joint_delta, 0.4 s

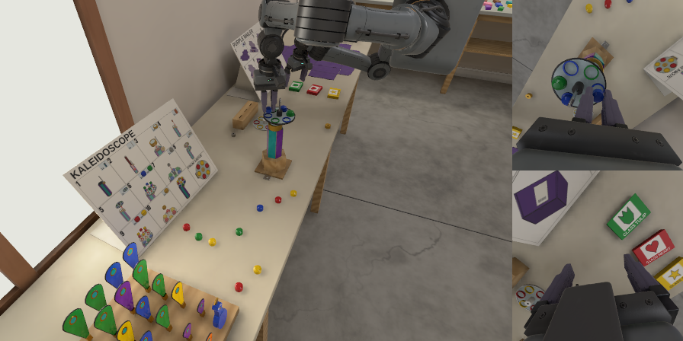R joints 9 11 -20 108 17 -107 38, 479 -204 93, 16 -10 -98, -56 -83 -1, 94. L joints 116 56 -120 119 -76 8 90, 420 301 240, 0 0 -100, 87 50 0, 20. Torso joints 468. Base. Camera 106 1159 778, 29 -68 -67, -92 -38 -1

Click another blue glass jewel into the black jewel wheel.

L492502498499505492498480 B500500500
